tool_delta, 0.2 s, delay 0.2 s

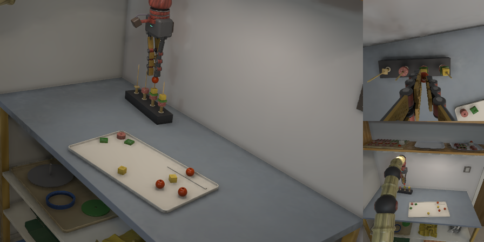R -21 538 1629, 3 100 2, 53 0 -85, 9. Base. Camera 691, 5 40 92, 99 -12 0

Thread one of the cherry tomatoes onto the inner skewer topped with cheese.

R499500514500500500501 B500500500
